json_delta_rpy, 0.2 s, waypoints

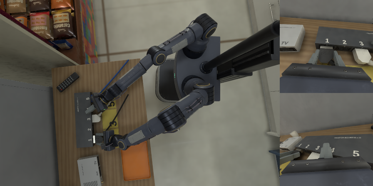R 735 334 56, 76 61 -25, 55 -79 -26, 0. L 667 502 32, 81 10 -57, 12 -99 0, 47. Camera 418 271 954, 0 -7 -100, -100 -4 0

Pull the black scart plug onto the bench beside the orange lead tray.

{"right": {"position": {"x": -4.0, "y": -2.8, "z": -36.6}, "rotation": {"roll": -2.6, "pitch": 3.8, "yaw": -0.2}, "grip": 0.01}, "left": {"position": {"x": -12.3, "y": -1.0, "z": -0.5}, "rotation": {"roll": -0.3, "pitch": 0.5, "yaw": -0.3}, "grip": 0.30}}
